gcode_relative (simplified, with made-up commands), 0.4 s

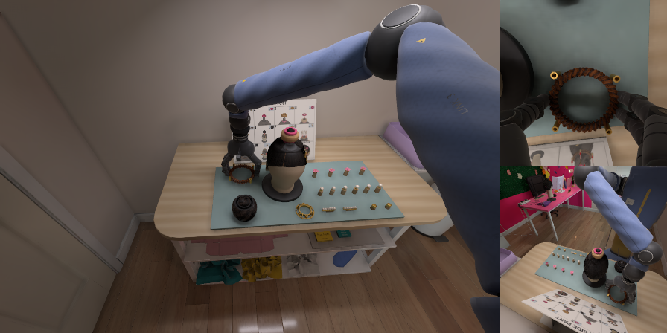R 777 184 45, 1 0 -100, -6 100 0, 112, tips 0 -69 177, 15 65 178, -15 65 178. Base. Camera 141 16 657, 73 15 -66, 20 -98 0

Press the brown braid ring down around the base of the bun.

G91 G1 X-0.1 Y-4.0 Z82.2 A-0.1 B0.2 C1.7 S96.5
